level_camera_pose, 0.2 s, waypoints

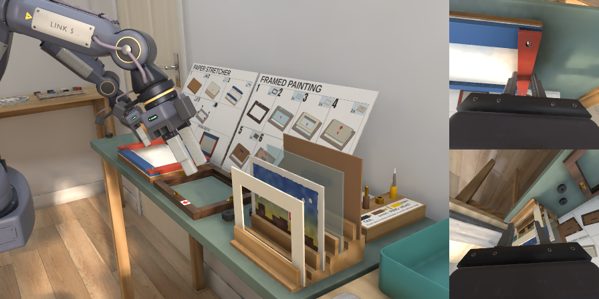R -68 257 729, 41 91 -11, 27 0 96, 42. L -287 395 1362, 36 91 22, -52 0 85, 27. Base. Camera 440, -2 31 95, 100 5 0
R483564432541591489527500596042 L428599591536591522448500585027 B500500500

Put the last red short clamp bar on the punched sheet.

L428600591536591521448500585000
